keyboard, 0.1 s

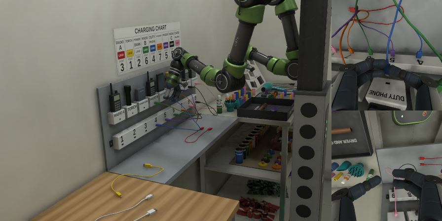R 389 426 1972, -20 97 11, -49 0 -87, 21, tips 0 -19 130, 12 19 130, -12 18 130. L 6 438 1728, -8 96 27, -60 17 -78, 4, tips 0 11 128, 12 -9 130, -12 -11 131. Base. Camera 646, -2 27 96, 100 6 0

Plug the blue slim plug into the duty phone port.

R> x1 L> x4
